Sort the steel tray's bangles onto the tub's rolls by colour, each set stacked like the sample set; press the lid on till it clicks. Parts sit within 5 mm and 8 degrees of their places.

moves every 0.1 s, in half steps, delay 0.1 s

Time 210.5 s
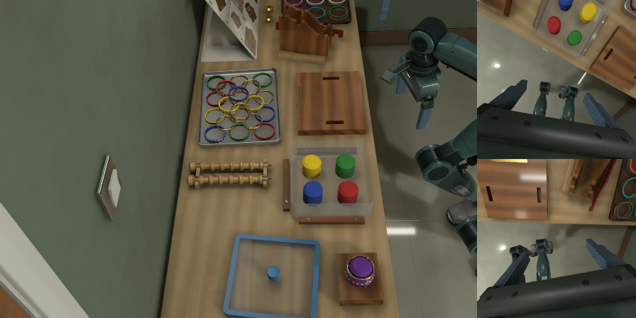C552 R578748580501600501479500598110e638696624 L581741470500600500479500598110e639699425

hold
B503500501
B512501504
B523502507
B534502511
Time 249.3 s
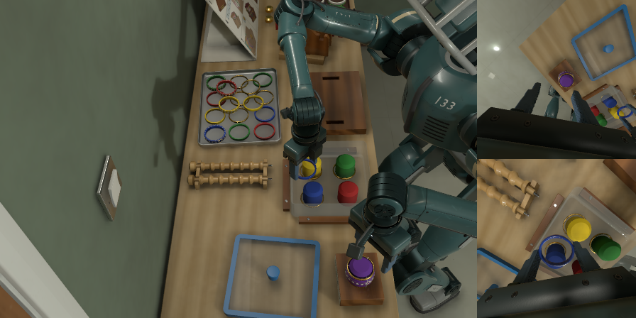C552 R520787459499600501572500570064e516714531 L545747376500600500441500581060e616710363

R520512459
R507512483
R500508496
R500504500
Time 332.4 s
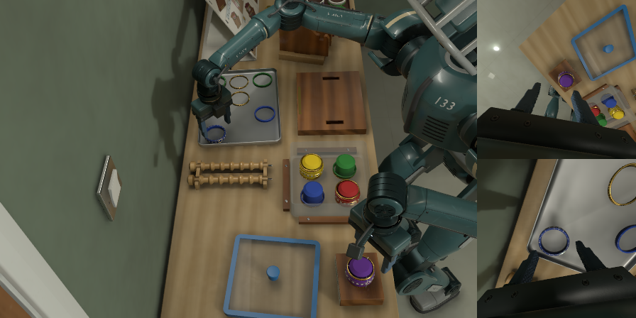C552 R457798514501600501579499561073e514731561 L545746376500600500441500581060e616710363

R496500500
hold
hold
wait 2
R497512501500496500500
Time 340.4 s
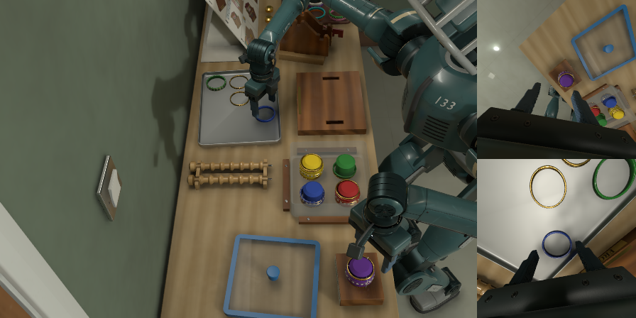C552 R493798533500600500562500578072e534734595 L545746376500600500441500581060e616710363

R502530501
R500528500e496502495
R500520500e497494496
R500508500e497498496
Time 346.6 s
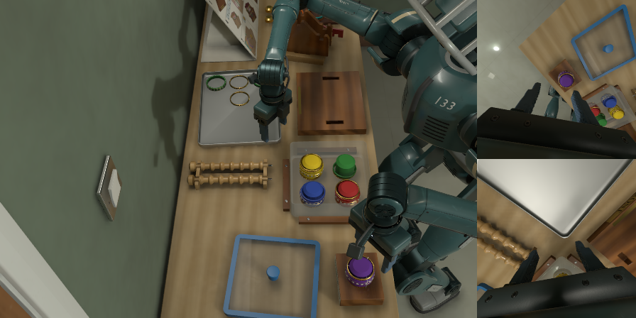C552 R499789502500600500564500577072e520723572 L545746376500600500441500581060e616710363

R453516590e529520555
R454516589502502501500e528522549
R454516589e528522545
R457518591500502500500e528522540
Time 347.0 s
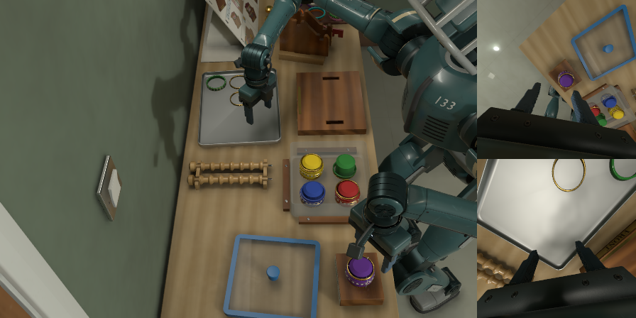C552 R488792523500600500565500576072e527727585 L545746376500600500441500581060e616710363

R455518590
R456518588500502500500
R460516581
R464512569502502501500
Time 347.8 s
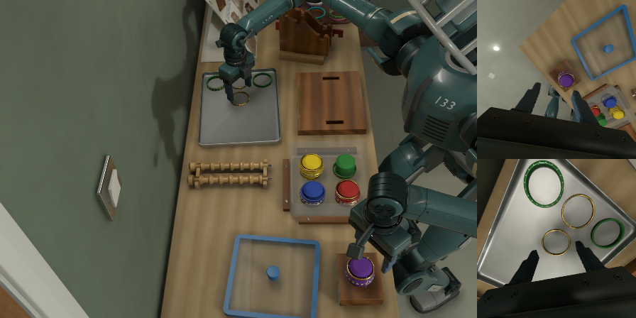C552 R474798551500600500567500574072e535734595 L545746376500600500441500581060e616710363

hold
hold
R497512501
R497526501
R499532502501500498500
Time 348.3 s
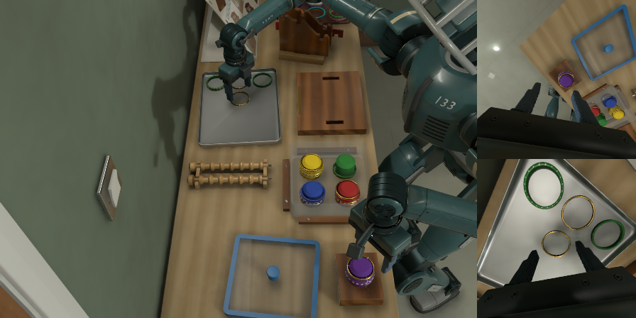C552 R474799551500600500567500574072e534734595 L545746376500600500441500581060e616710363

R500530500
R500522500
R500512500
hold
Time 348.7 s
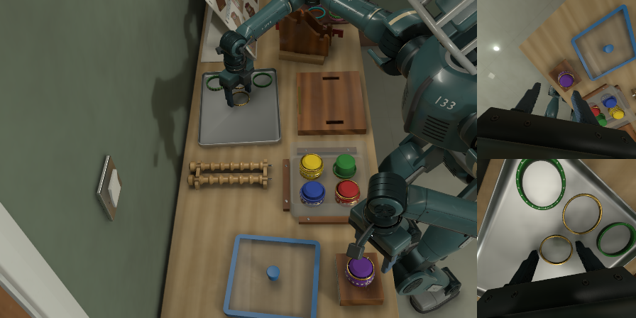C552 R474806552501600501567499574072e533736594 L545746376500600500441500581060e616710363

hold
R500502500498500499485
hold
hold
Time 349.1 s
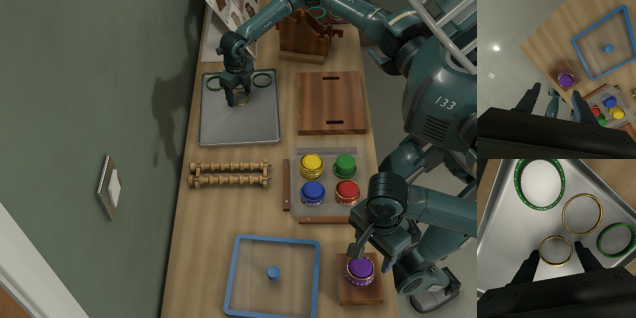C552 R474806552501600500567499574063e533736594 L545746376500600500441500581060e616710363

hold
R502490496
R505470491e501484498
R515456469e503482499
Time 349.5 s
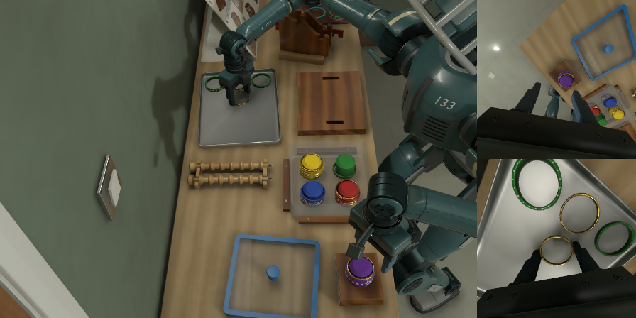C552 R474803551501600500567499574062e534734594 L545747376500600500441500581060e616710363

R529460438e495486493
R540472419e486484483
R545476410e481480476
R545478413500500500500e478478470
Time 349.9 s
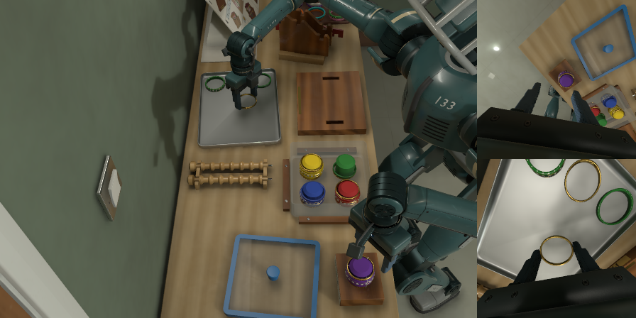C552 R482795534501600500567499574062e531731590 L545746376500600500441500581060e616710363

R546478411
R544480412
R545478410
R546480411
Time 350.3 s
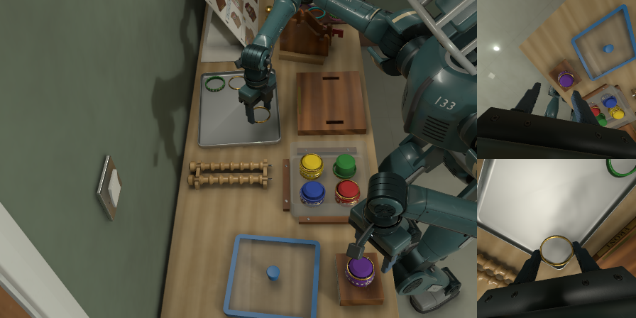C552 R492791515500600500567499574062e525726581 L545746376500600500441500581060e616710363

R546482411e473470442
R545484410
R545488409
R545494409
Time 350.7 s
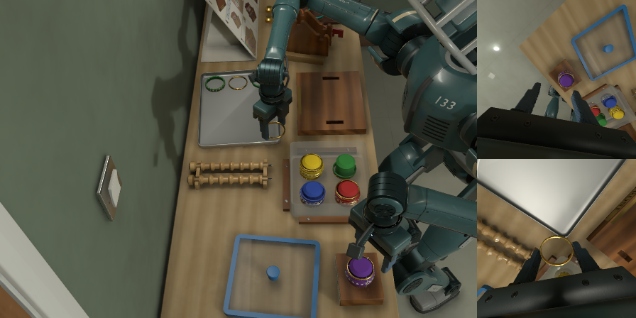C552 R501787497500600500567499574062e520721571 L545746376500600500441500581060e616710363

R545498410
R545498409e484482416
R545498409e491480413
R545496409
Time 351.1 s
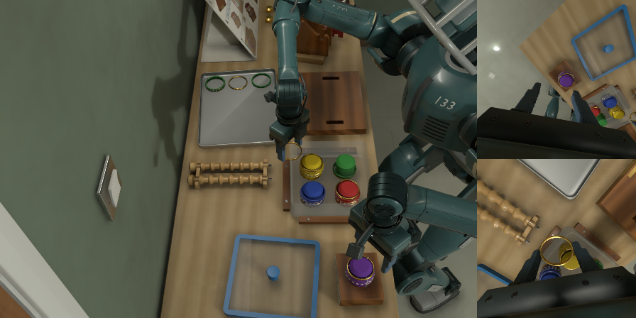C552 R511787477500600501567499574062e515718553 L545746376500600500441500581060e616710363

R547498410
R542502418
R538508427
R525512450
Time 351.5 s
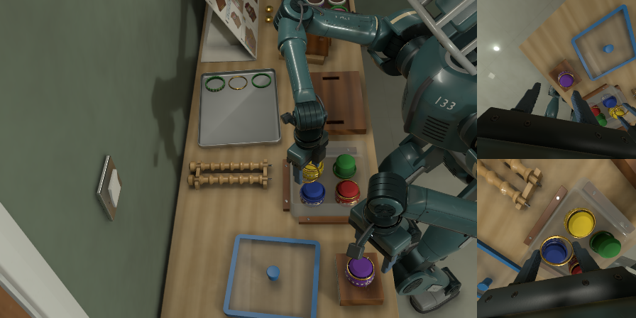C552 R521787458500600501567499574062e515716533 L545746376500600500441500581060e616710363

R512512474
R502508492
R500506500
hold
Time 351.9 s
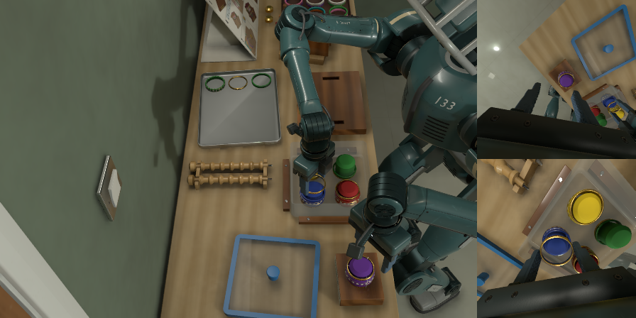C552 R523789453500600500567500574062e515717526 L545746376500600500441500581060e616710363

hold
hold
R500524500
R499546502
R499536502
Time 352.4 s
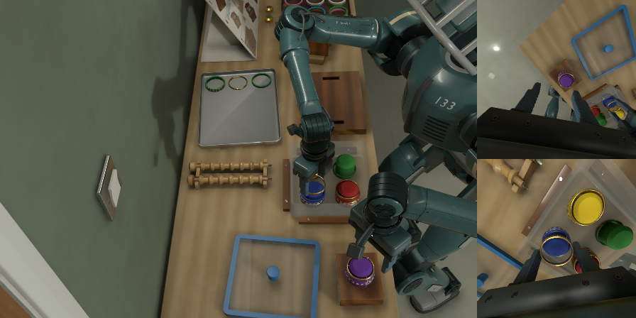C552 R523792453500600500567500574062e515718526 L545746376500600500441500581060e616710363

R500514500500500500510
R500504500500500500508
hold
hold
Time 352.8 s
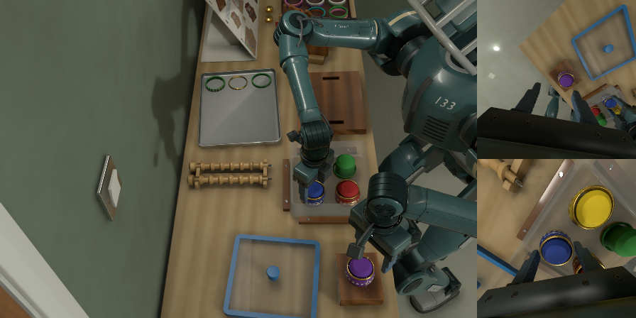C552 R523797453500600500567500574070e514721525 L545746376500600500441500581060e616710363

hold
hold
R498474504e506480506
R492450514
R473454545
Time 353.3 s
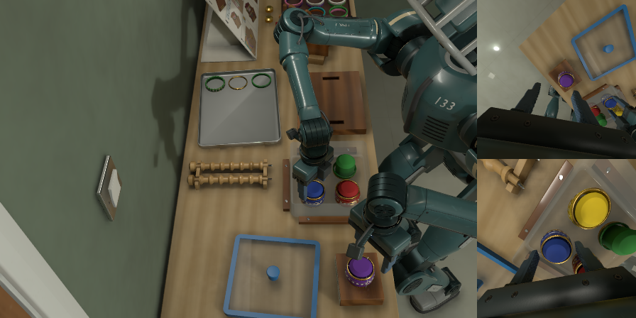C552 R522793454500600500567500574070e515719526 L545747376500600500441500581060e616711363

R454472575
R445490593
R443498596
R443502596502498501500e508506589
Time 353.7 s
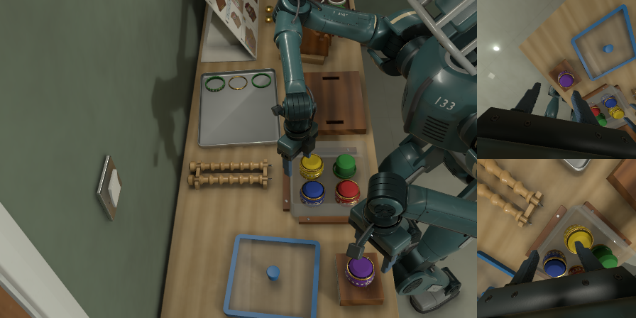C552 R513788471500600500567500574070e514717542 L545746376500600500441500581060e616711363

R443504596502498501503e514506587
R443504596
R443506596
R443508596
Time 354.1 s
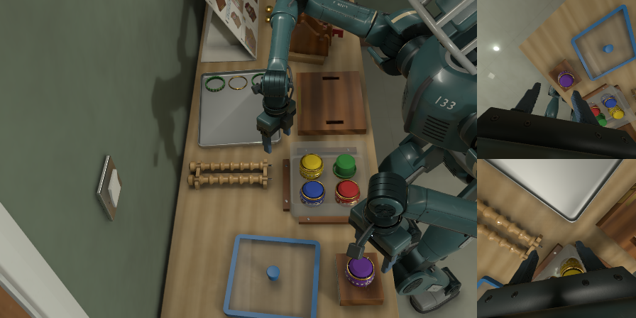C552 R500788492500600500566500575073e517720562 L545746376500600500441500581060e616710363

R444512595
R444512595e526518557
R443512596e528518554
R444512595e525518546
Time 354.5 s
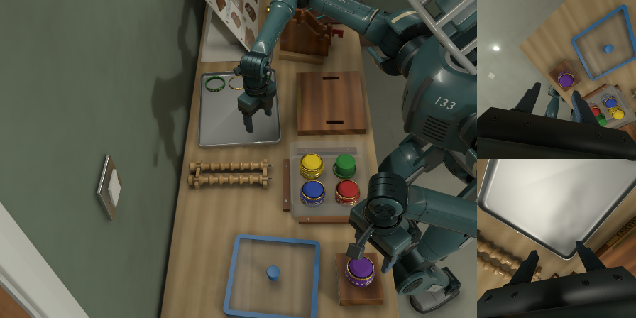C552 R487791513500600500566500575073e522725577 L545746376500600500441500581060e616710363

R444512595e521518537
R444512595502498501500e521514532
R444514597
R444510595
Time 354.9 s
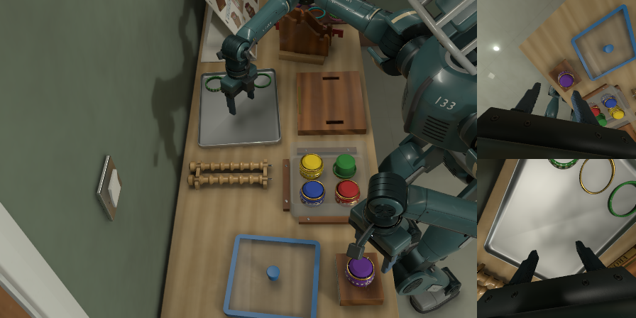C552 R473794538500600500566500576073e529730587 L545746376500600500441500581060e616710363

R445512593
R445512593
R445512593
R448512588
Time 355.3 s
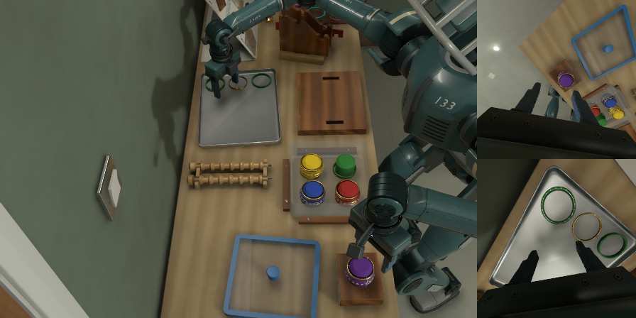C552 R463796556501600500566499575073e529732589 L545746376500600500441500581060e616710363

R456510572
R470506547e492496486
R483502523e496494491
R493498508
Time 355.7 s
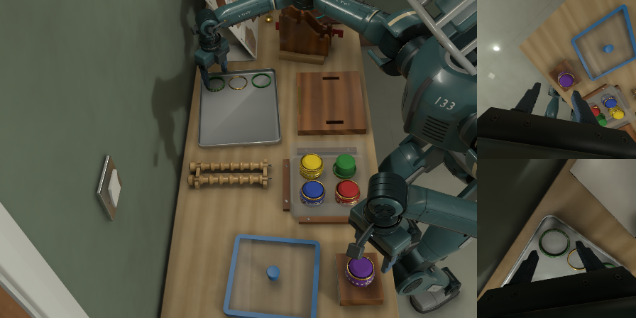C552 R454798570501600500566499575073e527734586 L545746376500600500441500581060e616711363

R498500504
hold
hold
R498512495498504499500
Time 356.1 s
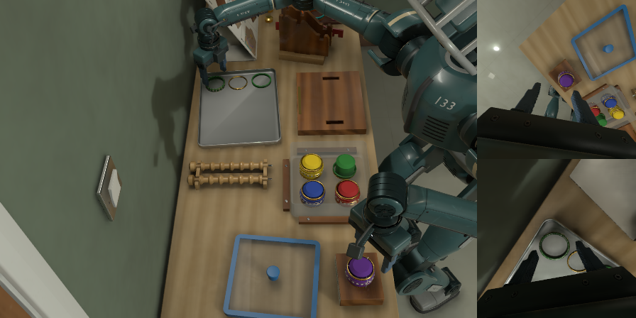C552 R454798571500600501566499575073e527734586 L545746376500600500441500581060e616710363

R497524494498508499500
R498530495498508499500
R499530497
R498520499
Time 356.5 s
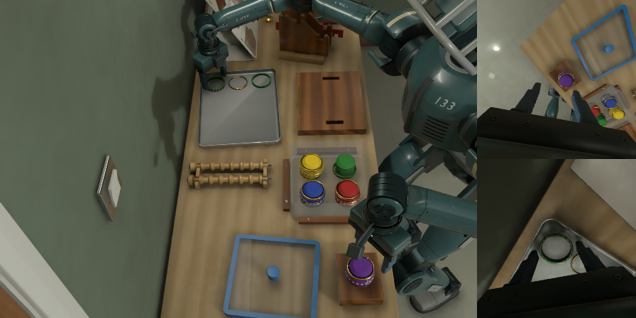C552 R454804569501600499569500572073e525736585 L545746376500600500441500581060e616710363

R500510500
R500504500
hold
hold
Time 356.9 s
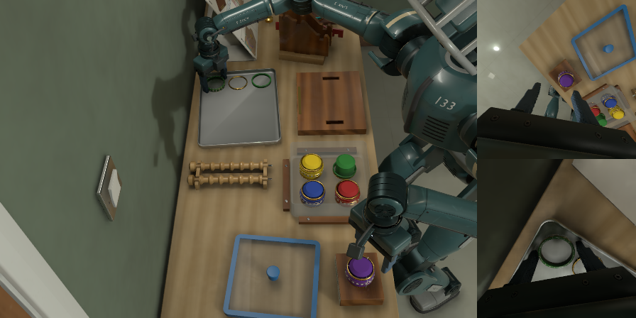C552 R453806569501600499569500572073e525736585 L545746376500600500441500581060e616710363

R500500500500500500487
hold
hold
hold
R501496498
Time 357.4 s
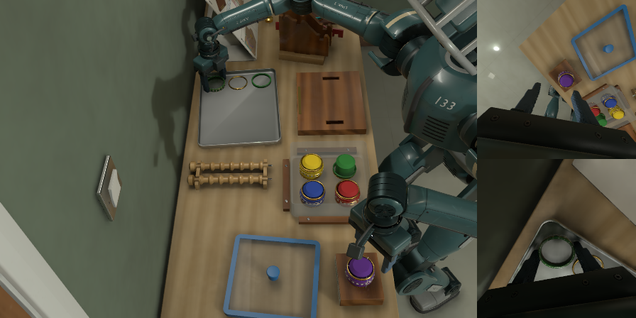C552 R453806569501600499569500572065e525736585 L545746376500600500441500581060e616710363

R509476491
R520458481
R541462459
R565474435
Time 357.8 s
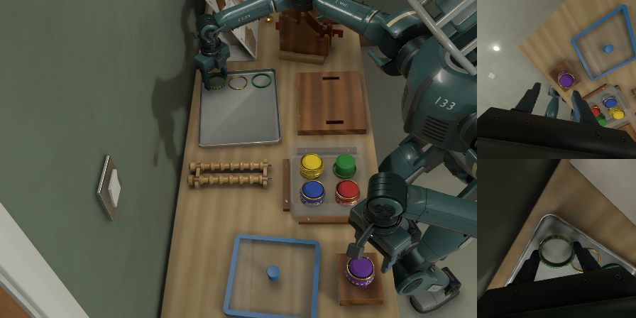C552 R456801567501600499569500572065e527735587 L545746376500600500441500581060e616710363

R575482425
R576486423
R577488421e514490512
R577486421
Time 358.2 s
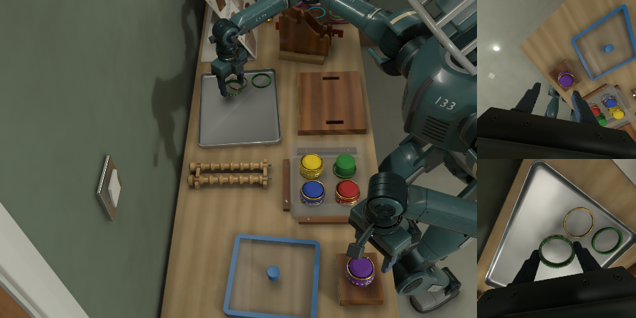C552 R471796552500600500569500572065e533734593 L545746376500600500441500581060e616710363

R577486421
R576488423
R577488421501500498500
R575486420
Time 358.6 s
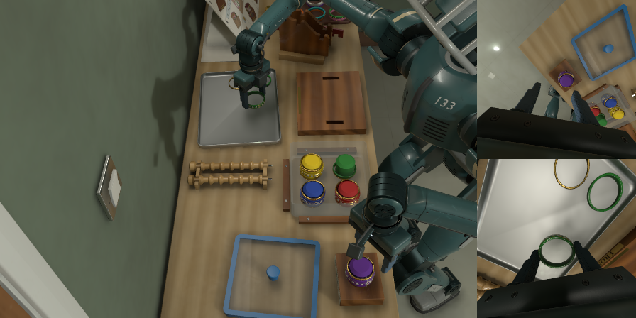C552 R490793532500600500569500572065e533731593 L545746376500600500441500581060e616710363

R576488423e480476473
R577488421e476470464
R577486421
R577486421
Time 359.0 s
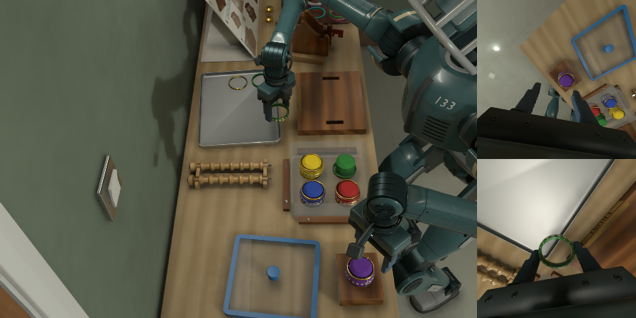C552 R505790517500600500569499572065e530727588 L545746376500600500441500581060e616710363

R577488421
R576492423e469464428
R577494421
R577494421
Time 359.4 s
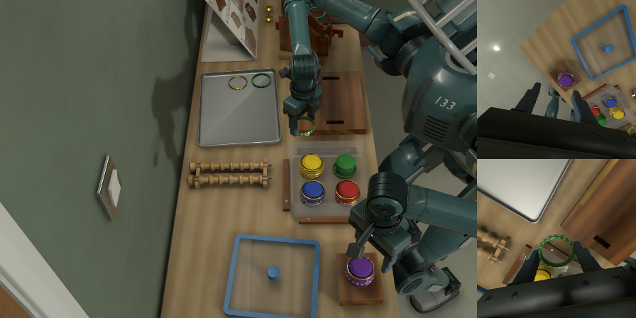C552 R524787498500600501569499572065e521718569 L545746376500600500441500581060e616710363

R577496421
R574498422e485472394
R569504428e493472400
R556508444e498484417
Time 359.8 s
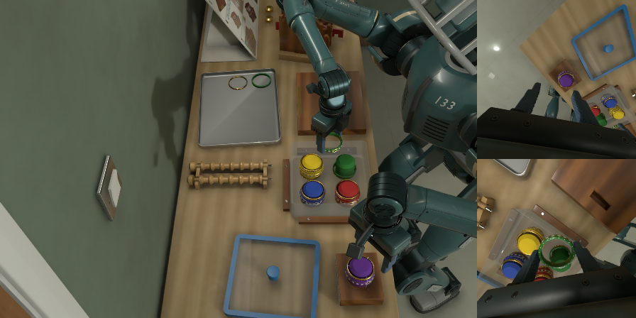C552 R539787483500600501569499572065e517713552 L545746376500600500441500581060e616710363

R532510467e498498449
R510512485e498504478
R502508496500500500500e499504493
R500504500
